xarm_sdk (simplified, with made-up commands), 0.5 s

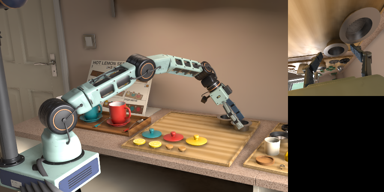R 701 -428 845, 14 -57 -81, 97 24 0, 108. Base. Camera -829 -866 1411, 82 50 -27, 50 -86 -6
arm.set_servo_cartesian([701.4, -427.6, 844.9, -179.8, 35.9, 103.9])
arm.set_gripper_position(666)
base.move(0.0, 0.0, 0.0)

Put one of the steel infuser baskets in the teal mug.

arm.set_servo_cartesian([701.4, -427.7, 844.7, -179.8, 35.8, 103.9])
arm.set_gripper_position(536)
base.move(0.0, 0.1, 0.0)
